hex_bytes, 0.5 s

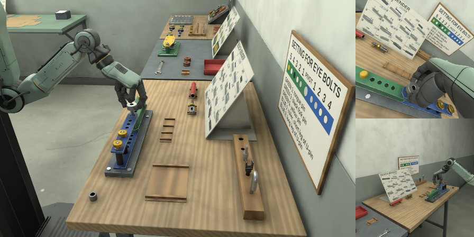R -176 486 942, 0 100 2, 97 1 -25, 30, tips 19 32 149, 31 82 150, 7 81 149, -13 52 67. Base. Camera 626, -1 50 86, 100 1 0

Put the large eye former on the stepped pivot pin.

7FB805868800800800DE4800800800800800800800800800800800800800800800
